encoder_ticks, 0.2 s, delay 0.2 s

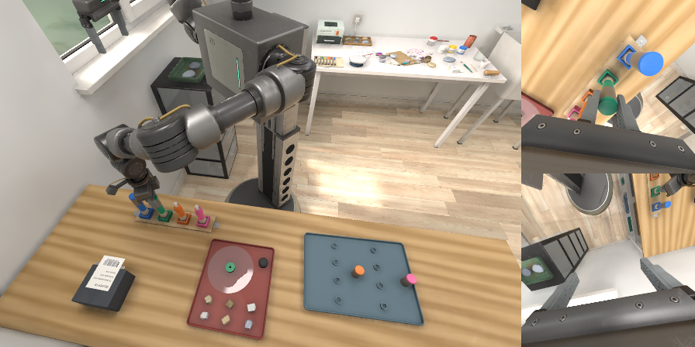R joints 158 25 -121 116 -74 54 -139, 390 -229 1351, 1 -9 -100, 79 61 -5, 110. L joints 91 6 -114 81 -66 5 -34, 544 70 932, 0 0 -100, -35 -94 0, 29. Torso joints 825. Base. Camera 522 675 1646, -39 -50 -78, -78 63 -2
3847,2336,674,3370,1201,2663,470,110,3088,2111,752,2974,1293,2101,1662,29,825,0,0,2048

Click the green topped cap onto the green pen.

3846,2335,673,3368,1201,2662,470,110,3082,2108,748,2964,1295,2103,1656,0,825,0,0,2048
